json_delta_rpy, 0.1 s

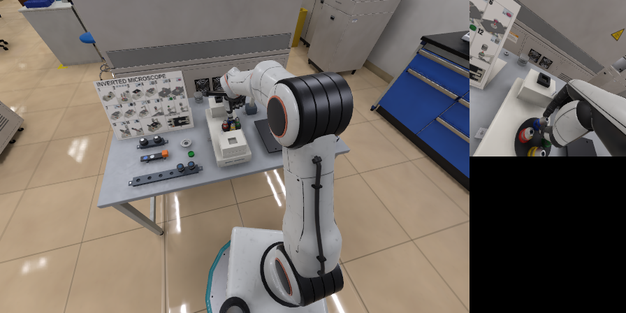R 723 246 840, 0 1 -100, 100 8 0, 8, tips 19 45 177, 24 85 178, 10 63 99, -14 59 87, -31 57 79. Base. Camera 15 163 1434, 59 5 -80, 9 -100 0

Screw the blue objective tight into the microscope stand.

{"arm": {"grip": 0.07, "thumb": {"thumb_x": -0.5, "thumb_y": -4.6, "thumb_z": 0.6}, "index": {"index_x": -0.2, "index_y": 4.6, "index_z": 0.6}}}
